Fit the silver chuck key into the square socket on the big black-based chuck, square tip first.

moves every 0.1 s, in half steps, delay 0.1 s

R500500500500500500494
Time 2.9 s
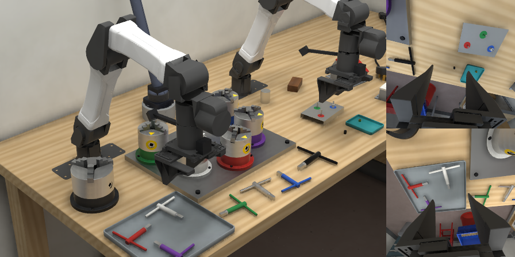C529 R492699554501600502573498568075 L598700655499600499572502569075

R520506502499486496500
R551514506499464491493
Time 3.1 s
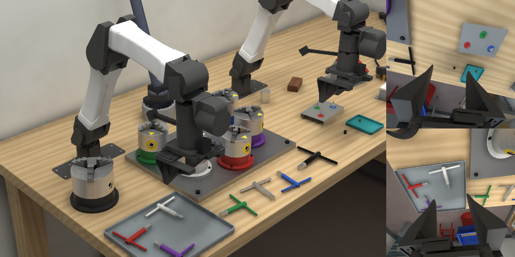C529 R493699555501600502573498568069 L598700655499600499572502569075

R582522514498440487500
R609530521497418482494
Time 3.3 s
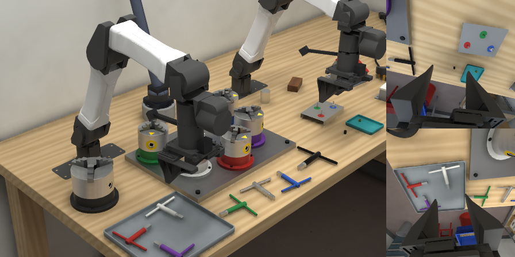C529 R495699556501600502567498574063 L598700655499600499572502569075

R625536524498406480500
R628536527497400478494
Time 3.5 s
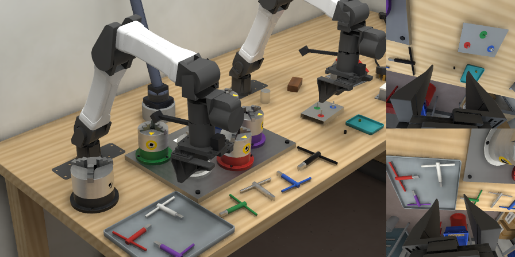C529 R502701559503600503550496587057 L598700655499600499572502569075

R624532532497398478500
R624530538497396478494
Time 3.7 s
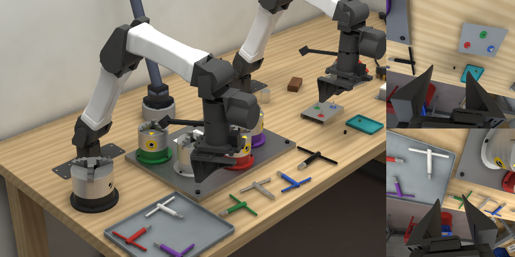C529 R510703562506600504529495596051 L598700655499600499572502569075

R624528545497394478500
R626528554495394477494
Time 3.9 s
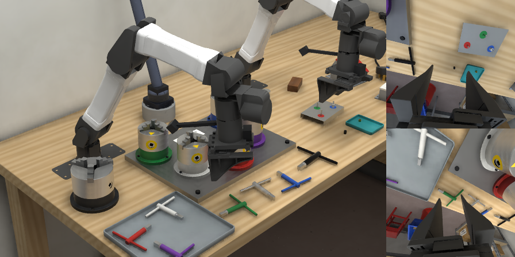C529 R517705566509600505506495600045 L598700655499600499572502569075

R623532561497396478500
R619538566497400478493
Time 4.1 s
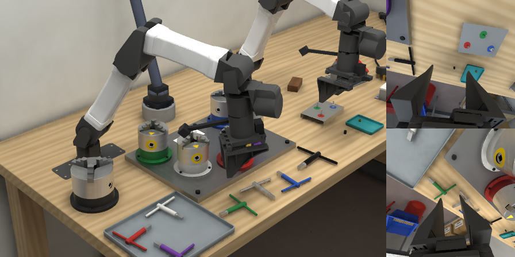C529 R524706571511599506482496598039 L598700655499600499572502569075

R602554563500412481500
R575572554500428487500
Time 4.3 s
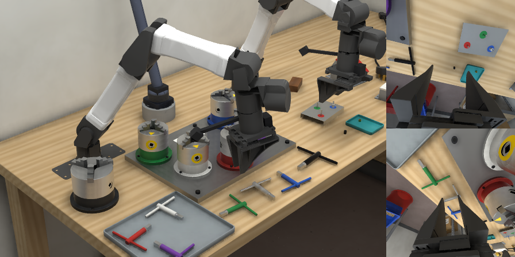C529 R531709577512599509460497592032 L598700655499600499572502569075

R551572538502450492500
R531562523
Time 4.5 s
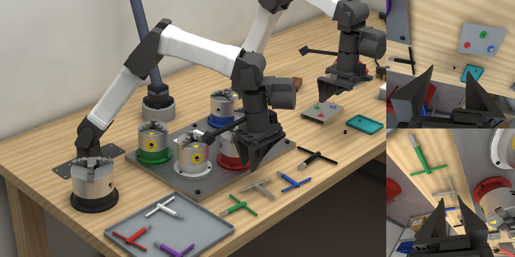C529 R535712580514599510448499585032 L598700655499600499572502569075

hold
hold
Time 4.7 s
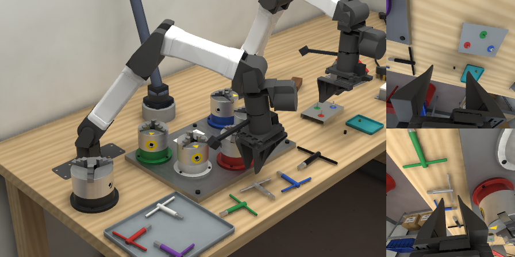C529 R536715582513599511444498583032 L598700655499600499572502569075

R508530502
R499538497508506502500
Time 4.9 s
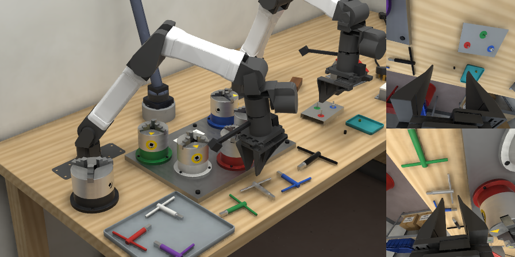C529 R537715581514598511443499582032 L598700655499600499572502569075

R490550492510518508500
R485562493514522509500
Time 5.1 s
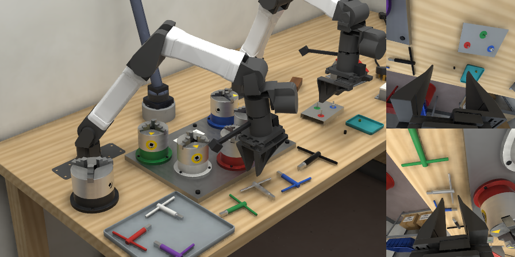C529 R536715581514598511444499583032 L598700655499600499572502569075

R484574493513524511500
R484576497514520509500
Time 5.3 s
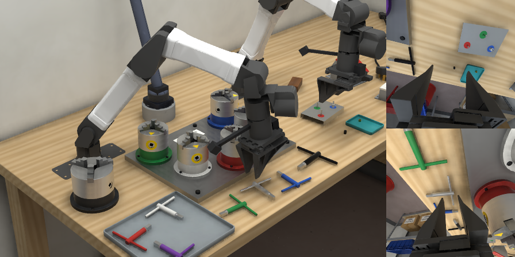C529 R535718580512598512448496585032 L598700655499600499572502569075

R491572503
R498560508510510503500
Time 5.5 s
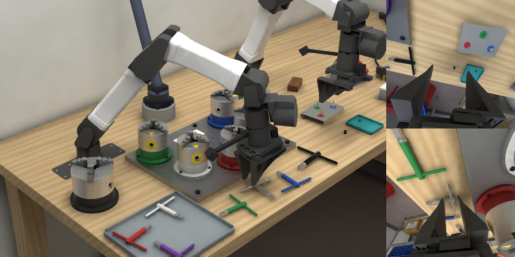C529 R534722579510598514451493587032 L598700655499600499572502569075

R502550507
R505542504
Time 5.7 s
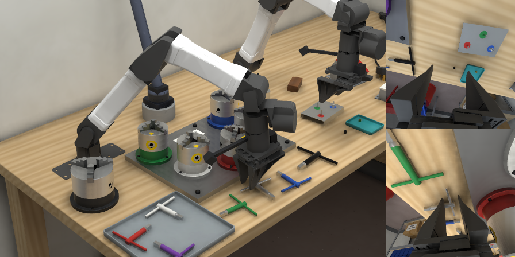C529 R533724580510598515452492587032 L598700655499600499572502569075

R503538503
hold
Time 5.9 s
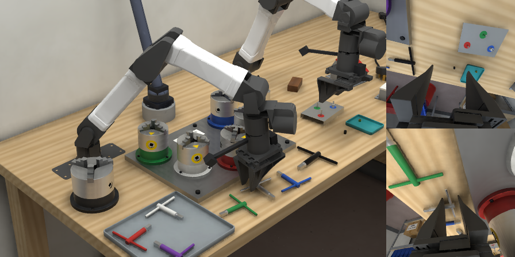C529 R534725580511598515452492588032 L598700655499600499572502569075

hold
hold
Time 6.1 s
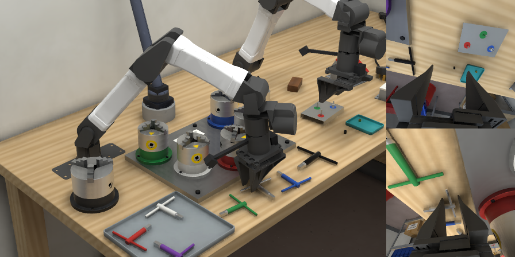C529 R534725580511598515452492588032 L598700655499600499572502569075

hold
R497522503504502501468
R497508501504504501500
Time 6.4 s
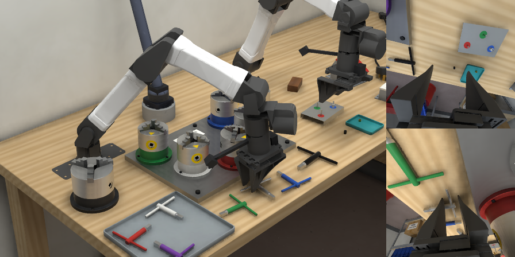C529 R534725580511598515452492588027 L598700655499600499572502569075

R495466496503508499500
R489420490505516497500
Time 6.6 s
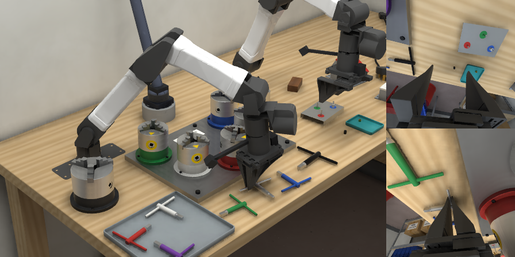C529 R534725580511598515453492588005 L598700655499600499572502569075

R469392477506536500500
R450376467510556503500
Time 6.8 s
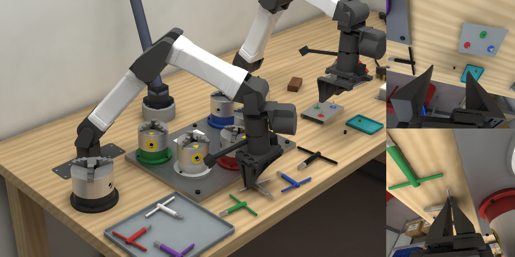C529 R533723579510598515456491589005 L598700655499600499572502569075

R425388465511574510500
R402412470515586518500
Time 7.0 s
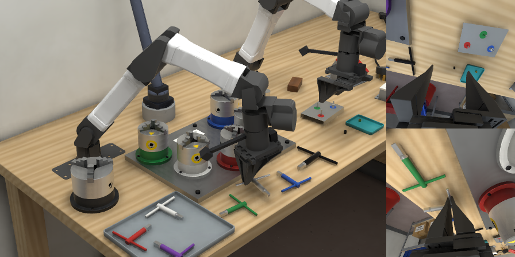C529 R530716575511598515469489594005 L598700655499600499572502569075

R400438478518592521500
R406456486518596521500
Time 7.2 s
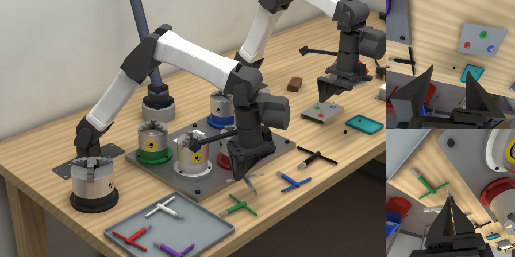C529 R523712571511598515489486598005 L598700655499600499572502569075

R410468492520596521500
R415472496519598519500
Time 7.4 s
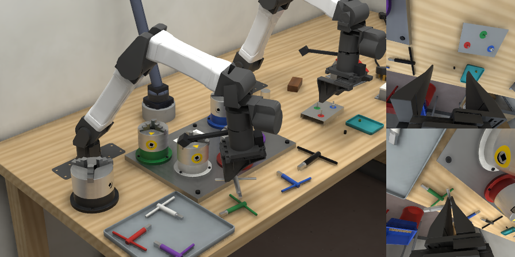C529 R517711568509598516511483598005 L598700655499600499572502569075

R422470495517598518500
R428468495516598516500
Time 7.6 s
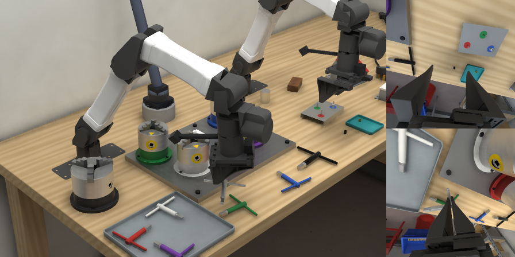C529 R511711567507598518533480592005 L598700655499600499572502569075

R434466497516598516500
R437468499516598516500
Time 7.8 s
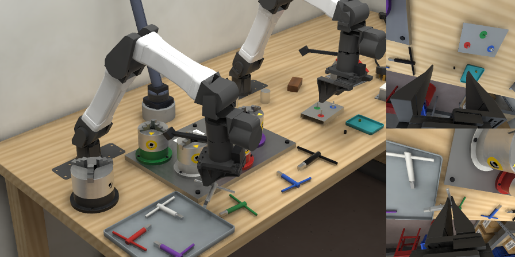C529 R506710565508598519553480582005 L598700655499600499572502569075

R439470501518598516500
R441472502518598516500
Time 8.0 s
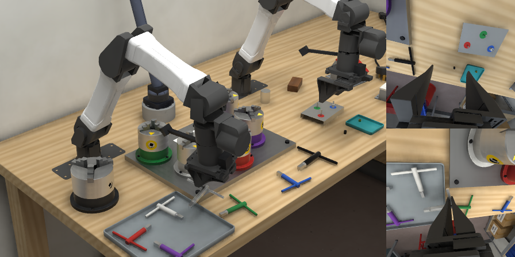C529 R502710563508598520571480568005 L598700655499600499572502569075

R442470502518598516500
R446470504518598516500
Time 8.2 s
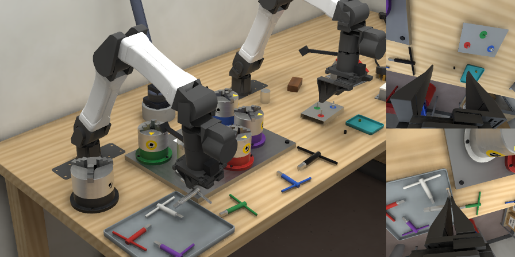C529 R497710562508597521585482550005 L598700655499600499572502569075

R447470502518598516500
R449472500518598516500
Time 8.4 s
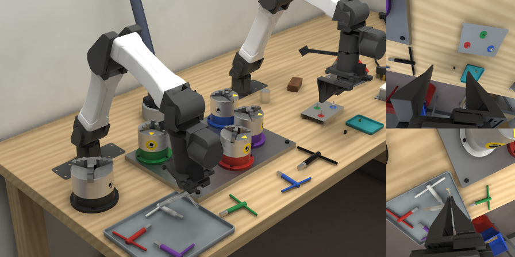C529 R493709560509597522594484530005 L598700655499600499572502569075

R453478491515598513500
R457484484511598510500
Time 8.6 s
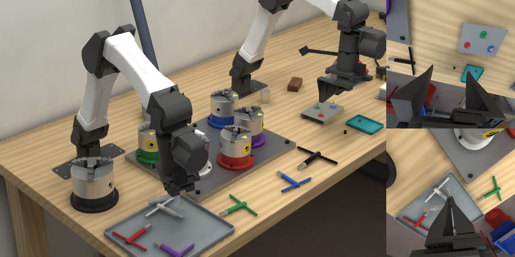C529 R489708559510597523599488508005 L598700655499600499572502569075

R454488485510594509500
R451490490510586509500
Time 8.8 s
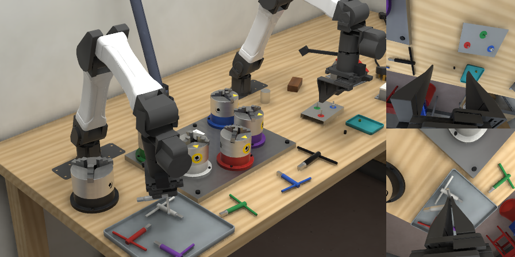C529 R485708558511596524599492486005 L598700655499600499572502569075

R444498498505572510500
R439506505501554511500
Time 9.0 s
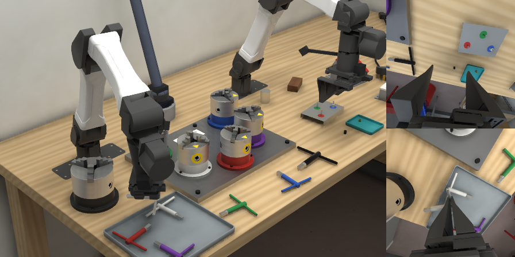C529 R480709557512596524595496468005 L598700655499600499572502569075

R453506508498536508500
hold
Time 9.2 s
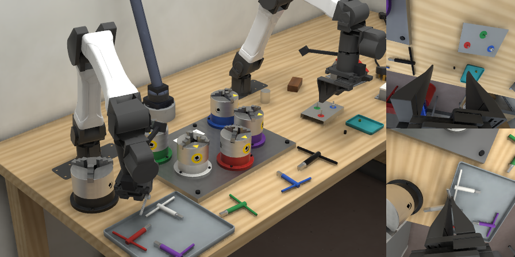C529 R475710559512596526591500458005 L598700655499600499572502569075

hold
hold
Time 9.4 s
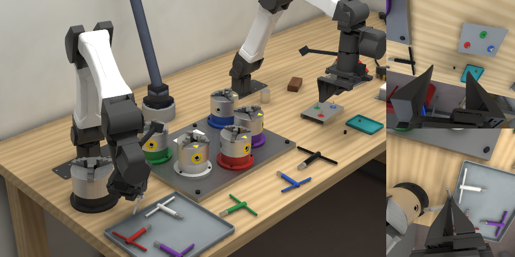C529 R474710559512596525589501455005 L598700655499600499572502569075

R501496498502510501500
R502494507513512500500
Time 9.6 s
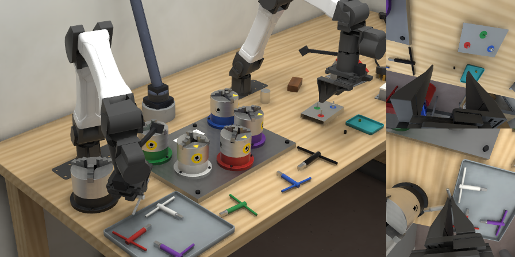C529 R474710559512596525589500455005 L598700655499600499572502569075

R501492511517516499500
R500492513519516500500
